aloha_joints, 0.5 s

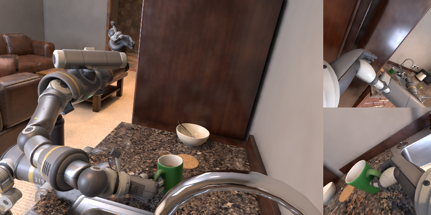R joints 99 70 -47 55 143 -55 8, 795 -500 66, 32 91 -28, 94 -34 -3, 0, tips 13 24 106, 17 29 86, 5 31 88, -5 24 70, -16 30 75. L joints 111 88 15 137 125 -67 112, 386 169 372, 16 -95 -26, -99 -15 -6, 81, tips 13 10 103, 18 -89 104, 3 -89 105, -11 -90 102, -24 -88 86. Torso joints 86. Camera 872 -1065 499, -17 92 -34, 97 22 13
[1.934, 1.531, 0.260, 2.393, 2.180, -1.177, 1.955, 1.00, 0.013, 0.010, 0.103, 0.018, -0.089, 0.104, 0.003, -0.089, 0.105, -0.011, -0.090, 0.102, -0.024, -0.088, 0.086, 1.732, 1.214, -0.827, 0.952, 2.493, -0.955, 0.140, 0.00, 0.013, 0.024, 0.106, 0.017, 0.029, 0.086, 0.005, 0.031, 0.088, -0.005, 0.024, 0.070, -0.016, 0.030, 0.075, 0.086]

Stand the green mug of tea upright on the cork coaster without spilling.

[1.934, 1.525, 0.263, 2.394, 2.177, -1.183, 1.959, 1.00, 0.013, 0.010, 0.103, 0.018, -0.089, 0.104, 0.003, -0.089, 0.105, -0.011, -0.090, 0.102, -0.024, -0.088, 0.086, 1.774, 1.221, -0.825, 0.961, 2.458, -0.971, 0.190, 0.00, 0.013, 0.030, 0.105, 0.015, 0.019, 0.076, 0.004, 0.023, 0.075, -0.009, 0.033, 0.083, -0.015, 0.031, 0.075, 0.087]
